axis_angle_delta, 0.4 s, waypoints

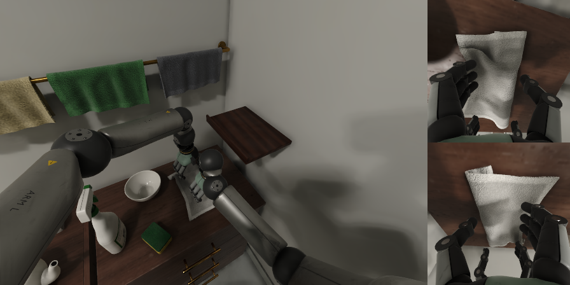R 552 -40 74, 23 6 -97, -47 88 -5, 79, tips 0 -50 145, 23 48 147, 0 47 147, -23 47 147. L 669 24 76, 16 0 -99, 47 -88 8, 79, tips 0 49 145, 23 -47 147, 0 -47 147, -23 -47 147. Base. Head -8 42. Camera 138 -12 706, 73 -10 -67, -14 -99 0

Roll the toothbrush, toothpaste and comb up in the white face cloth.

right position: 0.9 -2.3 -1.1; rotation: -0.51 0.83 0.22 1.0; gripper: 8.0; thumb: 0.0 0.0 0.0; index: 0.0 0.0 0.0; middle: 0.0 0.0 0.0; ring: 0.0 0.0 0.0
left position: 0.4 -1.9 -1.1; rotation: -0.01 0.44 0.90 0.5; gripper: 7.9; thumb: 0.0 0.1 0.0; index: 0.0 0.0 0.0; middle: 0.0 0.0 0.0; ring: 0.0 0.0 0.0
